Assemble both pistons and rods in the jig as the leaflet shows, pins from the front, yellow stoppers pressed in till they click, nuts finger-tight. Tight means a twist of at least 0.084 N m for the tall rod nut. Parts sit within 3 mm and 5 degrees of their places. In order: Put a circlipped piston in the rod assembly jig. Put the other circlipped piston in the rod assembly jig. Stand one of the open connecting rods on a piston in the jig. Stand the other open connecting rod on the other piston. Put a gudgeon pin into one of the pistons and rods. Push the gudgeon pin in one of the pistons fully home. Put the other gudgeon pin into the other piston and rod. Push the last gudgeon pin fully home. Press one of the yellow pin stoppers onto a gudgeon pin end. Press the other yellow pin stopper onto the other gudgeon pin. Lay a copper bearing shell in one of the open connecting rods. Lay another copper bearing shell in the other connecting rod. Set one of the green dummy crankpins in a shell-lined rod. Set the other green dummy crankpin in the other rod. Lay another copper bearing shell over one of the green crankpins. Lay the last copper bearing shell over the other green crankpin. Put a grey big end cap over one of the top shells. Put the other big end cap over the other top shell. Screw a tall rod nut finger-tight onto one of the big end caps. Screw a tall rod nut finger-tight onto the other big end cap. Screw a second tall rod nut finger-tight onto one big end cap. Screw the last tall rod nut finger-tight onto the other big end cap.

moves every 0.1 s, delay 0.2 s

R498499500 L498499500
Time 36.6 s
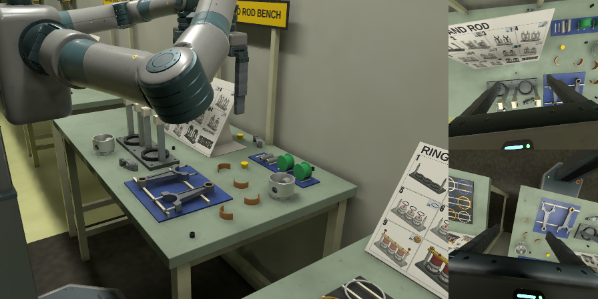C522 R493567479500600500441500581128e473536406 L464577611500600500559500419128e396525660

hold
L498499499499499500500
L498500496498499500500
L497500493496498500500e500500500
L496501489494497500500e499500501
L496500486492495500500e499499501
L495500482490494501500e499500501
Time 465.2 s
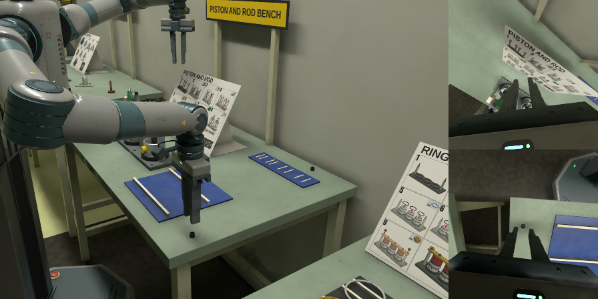C522 R475638465500600500453500588030e416549407 L451573659500600499598500479026e386514713

R499530500500503500500
R499528500
R499522500
R499514500
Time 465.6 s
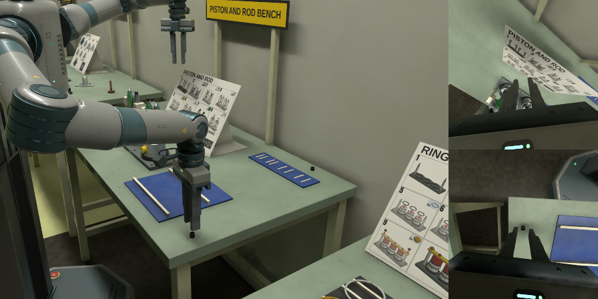C522 R475645465500600500455500589030e417553408 L451573659500600499598500479026e386514713

R499507500
hold
hold
hold
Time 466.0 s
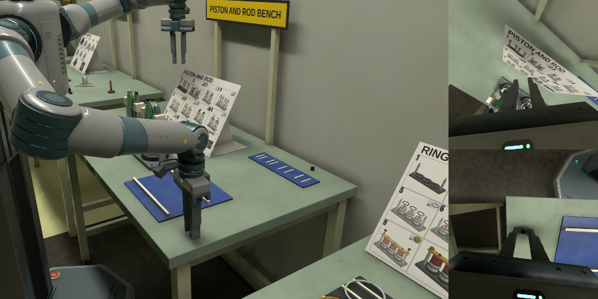C522 R475650465500600500456500590030e417554408 L451573659500600499598500479026e386514713

hold
R499499500500500500470
hold
hold
hold
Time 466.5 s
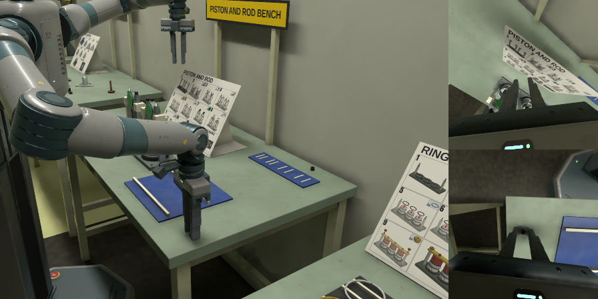C522 R475650465500600500456500590019e417555409 L451573660500600499598500479026e386514713

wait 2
R499490501
R498480502500499500500
R497467507500495500500e503485499
R494458514500489500500
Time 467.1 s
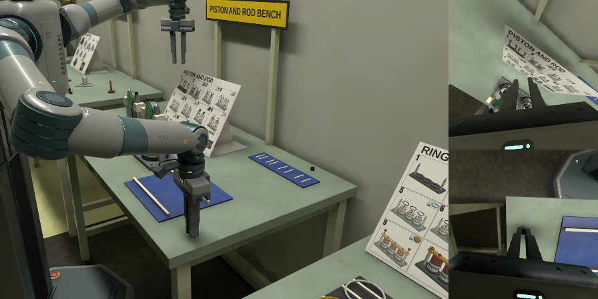C522 R475648465500600500456500590012e417554408 L451573659500600499598500479026e386514713

R491455526500478500500
R486456536499468500500
R484462543499460500500
R483467546500456500500
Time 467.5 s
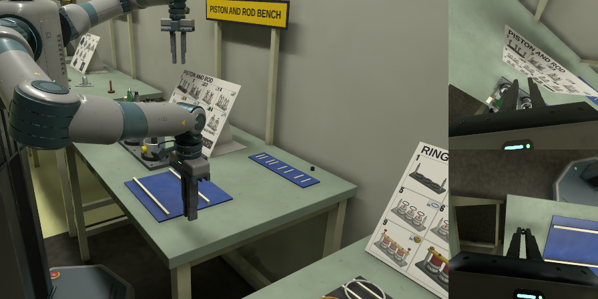C522 R473637470500600500444500583012e417550408 L451573659500600499598500479026e386514713

R484472546500454501500
R484476545500454501500e527492520
R485478543500453500500
R485479541500453500500
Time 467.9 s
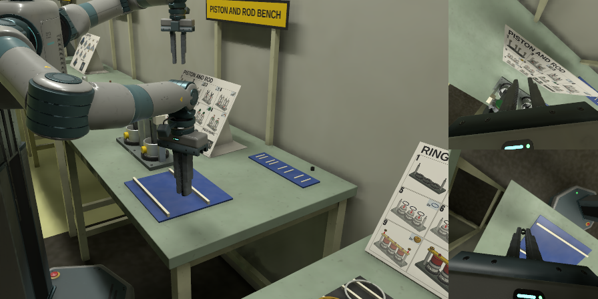C522 R468626485500600500410500544012e425546413 L451573660500600499598500479026e386514713

R486480539500453500500
R486481538500453500500
R487482537500453500500
R487482536500453500500
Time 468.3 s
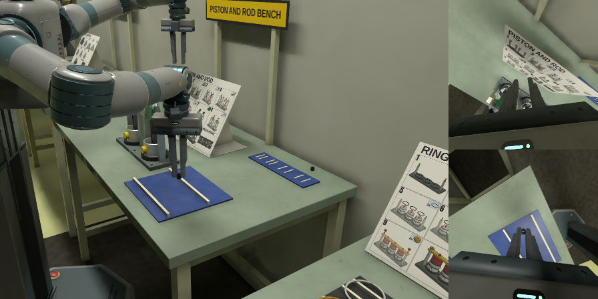C522 R463620498500600500400500496012e432544419 L451573660500600499598500479026e386514713

R487482535500453501500e525488525
R487482535500453501500e525488527
R487482534500453500500
R487482534500453500500
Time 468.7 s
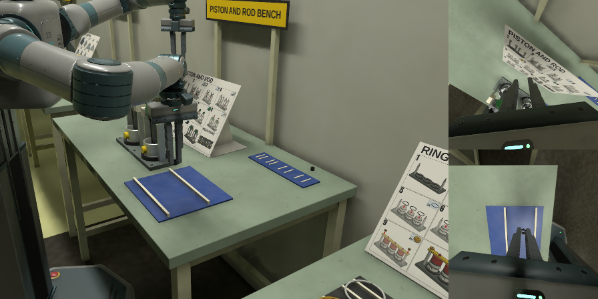C522 R460615509500600500414500448012e440541427 L451573660500600499598500479026e386514713

R487483533501453500500
R488483534501453500500
R487483534501453500500
R487482534500453500500
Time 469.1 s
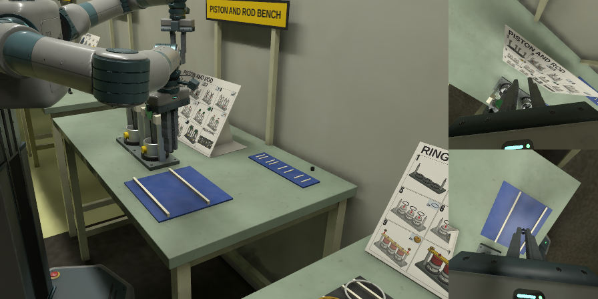C522 R457610518500600500444500417012e445539433 L451573660500600499598500479026e385514713

R487482534500454500500
R487482535500454500500
R487482535500453500500e519487536 Le502500499
R487482535500453500500e519487538
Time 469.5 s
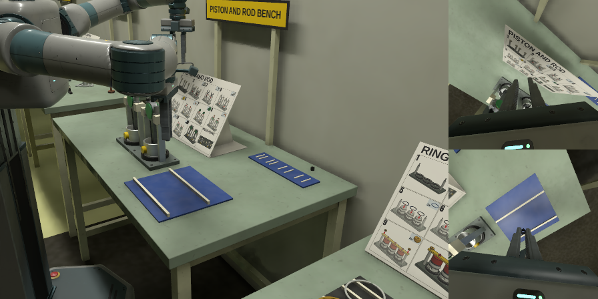C522 R453605528500600500491500400012e451536442 L451573660500600499598500479026e385514713

R487481536500453500500e518486539 Le502501499
R487481537501453500500e516488540
R486481539501453500500
R485479541501453500500
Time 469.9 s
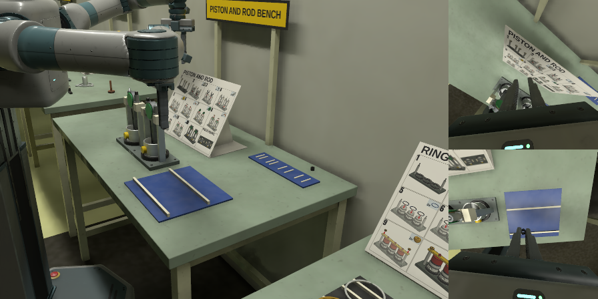C522 R448599541500600499545500411012e458531457 L451573660500600499598500479026e385514713

R484478543500453500500
R483477544500453500500
R483476547500455500500
R483475548501457500500
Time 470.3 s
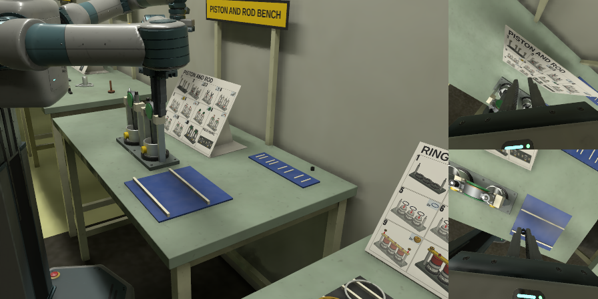C522 R444593554500600500582500443012e462527471 L451573660500600499598500479026e385514713

R483477549501463500500
R483480549501470500500
R486488545500481500500
R490496540
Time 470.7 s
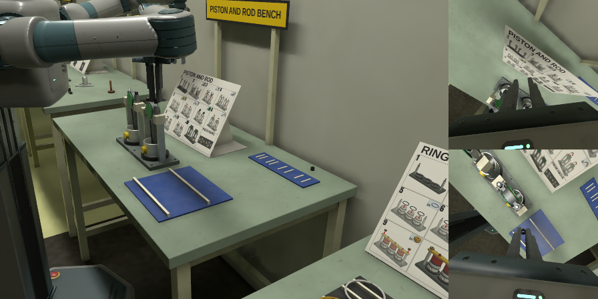C522 R440587567500600500598500478012e464524484 L451573660500600499598500479026e386514713

R495505529500496500500
R499511518
R501510508501499500500
hold
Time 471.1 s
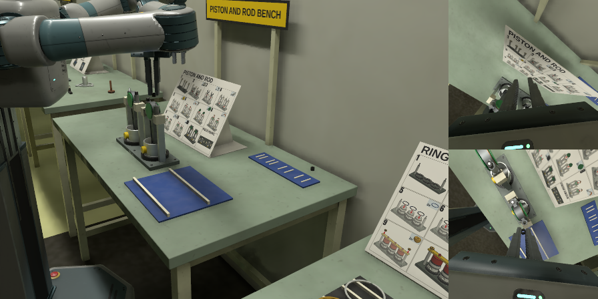C522 R437586580500600499600500490012e464524500 L451573660500600499598500479026e386513713

hold
hold
hold
hold
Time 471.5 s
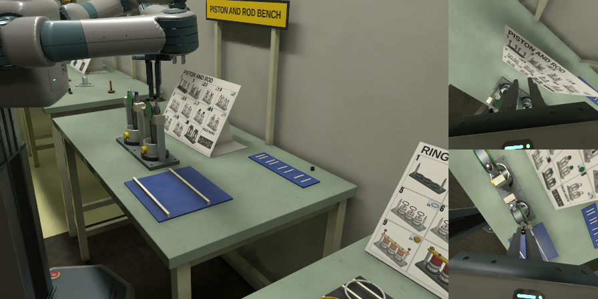C522 R437588581500600500600500491012e465525500 L451573660500600499598500479026e386513713

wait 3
R499499498
R499499497
hold
hold
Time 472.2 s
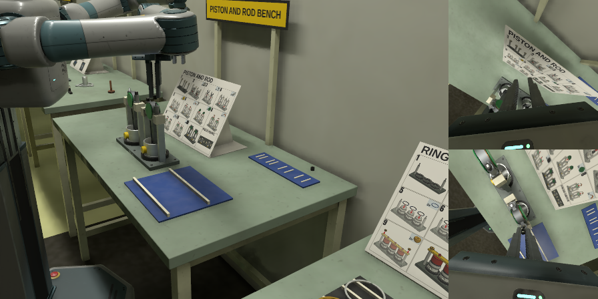C522 R437588581500600500600500491012e465525500 L451573660500600499598500479026e386513713

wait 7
R499500499
R499502501
R499504502
R499505503500501500500
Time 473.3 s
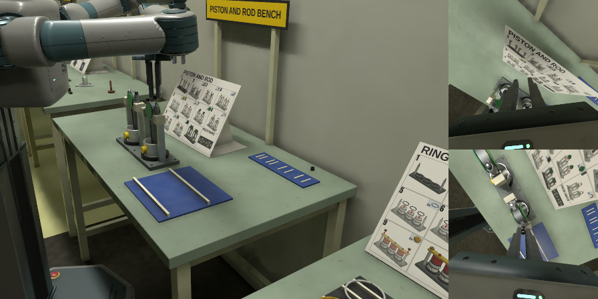C522 R437588580500600500600500491012e465525500 L451573660500600499598500479026e386513713

R499505503
R499504503
R499504502500501499500
R499505501
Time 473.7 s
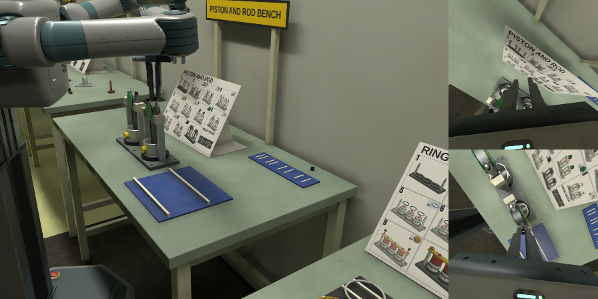C522 R437590581499600500600501490012e465526501 L451573660500600499598500479026e386513713

R499506500e500501501
R499506499
R499506499
R499506499
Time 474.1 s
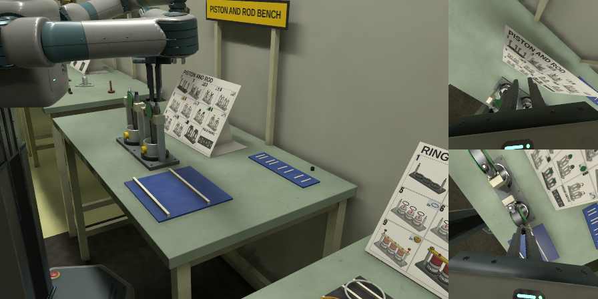C522 R437592582500600500599500489012e465527502 L451573660500600499598500479026e386514713

R499506499
hold
hold
hold
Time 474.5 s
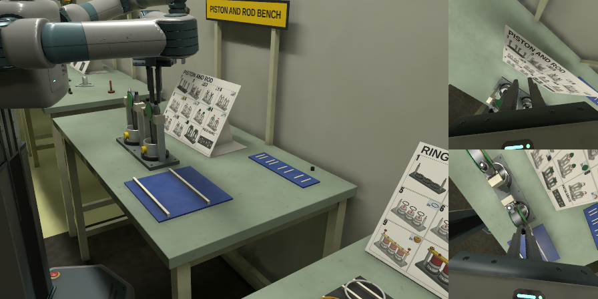C522 R438593582500600500599500489012e465528502 L451573660500600499598500479026e386514713

hold
R498501499500522500500
R498501499500545500500
R498501498501564500500
R498501498501572500500
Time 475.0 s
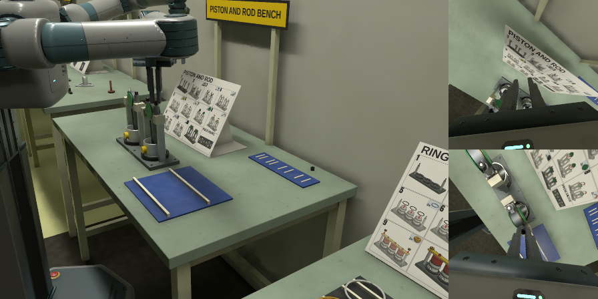C522 R438593582500600500598500481012e465527502 L451573660500600499598500479026e386514713

R499501498501575500500e499495500
R499501499500576500500
R499501499500577500500
R499501499500577500500
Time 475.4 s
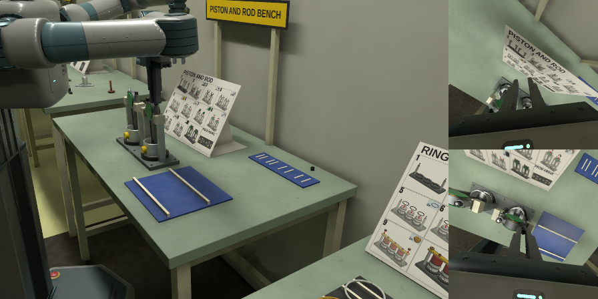C522 R438594582500600500560500420012e464526502 L451573660500600499598500479026e386514713

R499501499500577500500
R499501498500577500500e500495499
R499501498500577500500
R498501498500577500500
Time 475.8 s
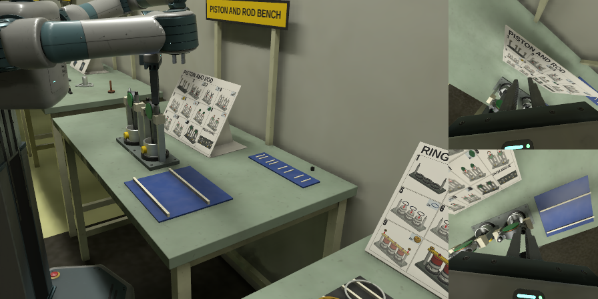C522 R438594582500600500494500400012e464525502 L451573660500600499598500479026e386514713

R498501498500576500500e499492501
R498501498500576500500
R498501498500577500500
R498501498500577500500
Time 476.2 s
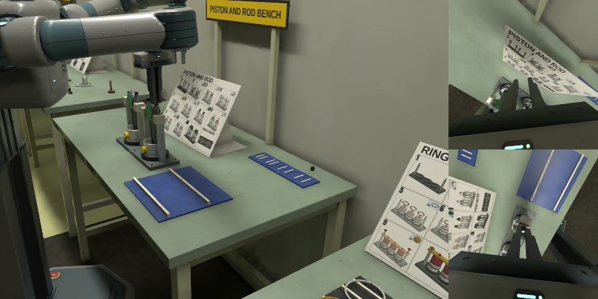C522 R438594582500600500418500443012e464522502 L451573660500600499598500479026e386514713

R498501498500577501500
R498501498500577501500e499493501
R498501498500577501500
R498501498500577500500
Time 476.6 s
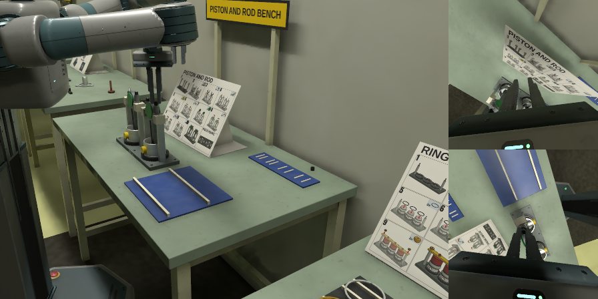C522 R438594582500600500402500519012e464519502 L451573660500600499598500479026e386514713

R498501498500577500500
R498501498500577501500e498490502
R498501498500577501500
R497501498500576501500
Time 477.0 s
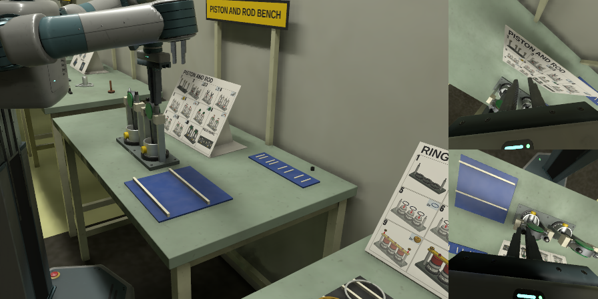C522 R438594582501600500446500584012e463516502 L451573660500600499598500479026e386514713

R497501498500576500500
R497501499500573500500
R497501499500555501500
hold
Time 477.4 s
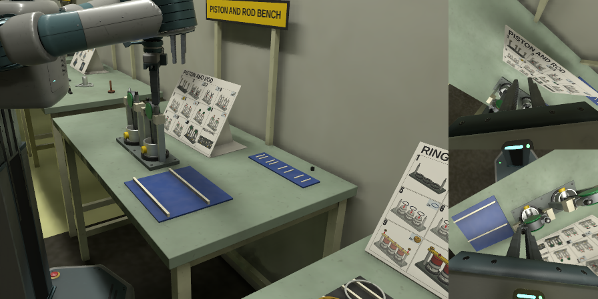C522 R438594582500600500522500597012e463513502 L451573660500600499598500479026e386514713

hold
hold
R498501498500502500500
hold
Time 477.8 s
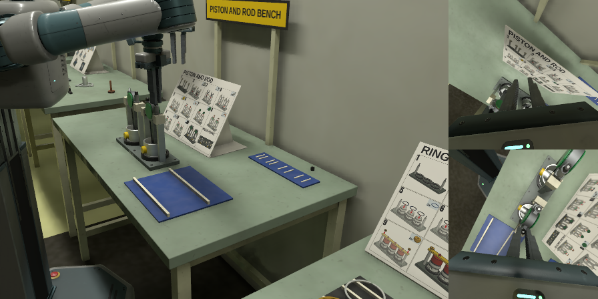C522 R438594582500600500556500583012e462512502 L451573660500600499598500479026e386514713

hold
hold
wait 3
R499499499
hold
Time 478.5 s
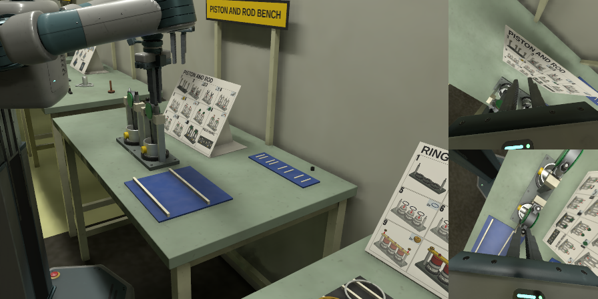C522 R438594582500600500557500582012e462512502 L451573660500600499598500479026e386514713

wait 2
R499499499500500500514
R498500499500500500509
R498501498
hold
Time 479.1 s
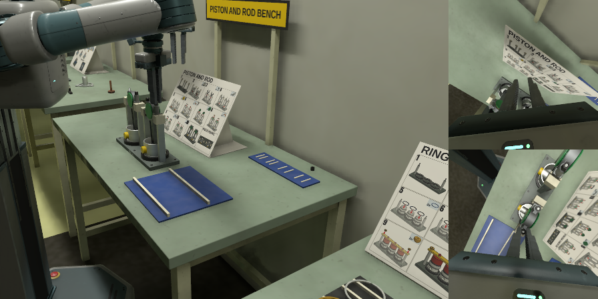C522 R438594582500600500557500582026e462512502 L451573660500600499598500479026e386514713

R498501499500493500500
R499500499500473500500
R499499499500451500500
R499499499500434500500
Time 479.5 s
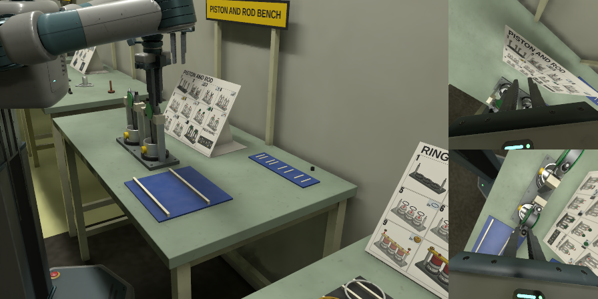C522 R438594582500600500556500583021e463512502 L451573660500600499598500479026e386514713

R499499499500426500500
R499499499500422500500e502511500
R499499499500421500500
R499499499500421499500
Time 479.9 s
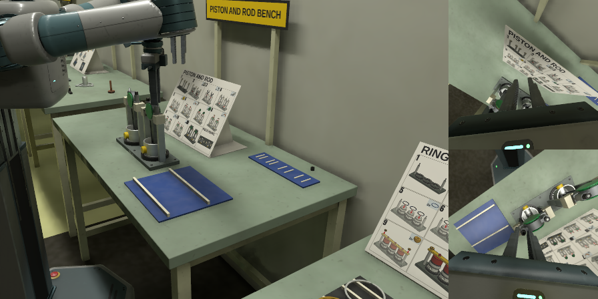C522 R437594582500600500492500600021e463516502 L451573660500600499598500479026e386514713

R499500499500421500500
R499499499500421500500
R499499499500421500500e501509501
R499499499500421499500
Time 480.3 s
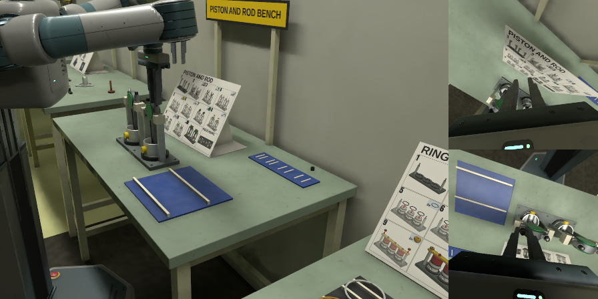C522 R437594582500600500421500561021e464519502 L451573660500600499598500479026e386514713

R499499499500421499500
R499499499500421499500
R499499499500422500500
R499499499500422500500
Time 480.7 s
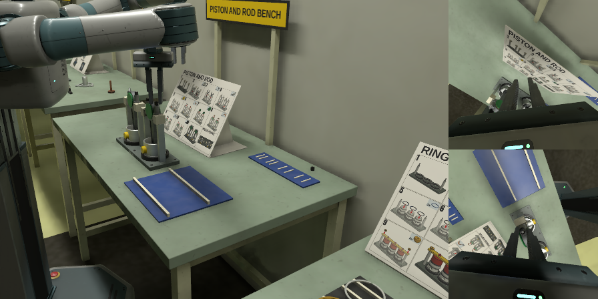C522 R438594582500600500400500493021e464521502 L451573660500600499598500479026e386514713

R499499499500421500500e501507499
R499499498500421500500
R499499499500421500500
R499499499500421500500
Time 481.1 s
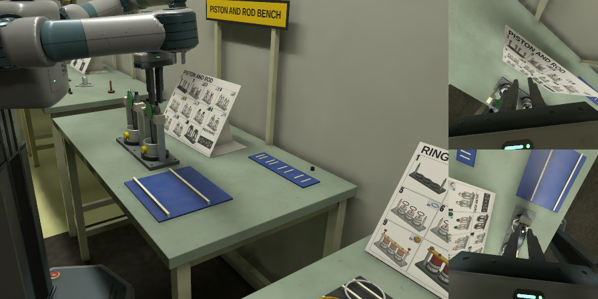C522 R438594582500600500446500416021e464524502 L451573660500600499598500479026e386514713

R499499499500421500500
R499499499500421500500e501506499
R499499499500421500500
R499499499501421500500
